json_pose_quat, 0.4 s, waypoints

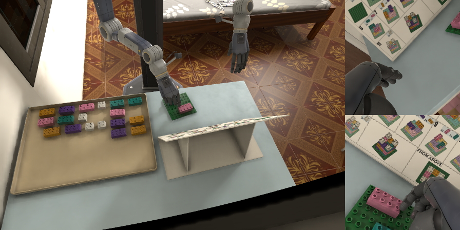R 470 142 43, 6 25 -97, 92 36 15, 23, tips 15 20 123, 15 73 125, 6 44 74, -10 40 66, -22 39 59. L 300 410 134, 0 0 -100, -100 0 0, 96, tips 15 12 123, 21 -106 124, 4 -106 125, -12 -107 122, -28 -104 102. Base. Camera 1063 82 836, -55 4 -84, 2 100 4
{"right": {"position": [0.470, 0.142, 0.043], "rotation": [0.045, -0.554, -0.822, -0.121], "gripper": 0.023, "thumb": [0.015, 0.020, 0.123], "index": [0.015, 0.073, 0.125], "middle": [0.006, 0.044, 0.074], "ring": [-0.010, 0.040, 0.066], "little": [-0.022, 0.039, 0.059]}, "left": {"position": [0.300, 0.410, 0.134], "rotation": [0.001, -0.708, 0.707, 0.001], "gripper": 0.096, "thumb": [0.015, 0.012, 0.123], "index": [0.021, -0.106, 0.124], "middle": [0.004, -0.106, 0.125], "ring": [-0.012, -0.107, 0.122], "little": [-0.028, -0.104, 0.102]}, "base": [0.000, 0.000, 0.000]}

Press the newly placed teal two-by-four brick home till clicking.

{"right": {"position": [0.468, 0.140, 0.034], "rotation": [0.045, -0.556, -0.822, -0.114], "gripper": 0.022, "thumb": [0.015, 0.021, 0.125], "index": [0.015, 0.072, 0.125], "little": [-0.021, 0.039, 0.059]}, "left": {"position": [0.302, 0.411, 0.132], "rotation": [0.000, -0.708, 0.707, 0.002], "ring": [-0.013, -0.107, 0.122]}}
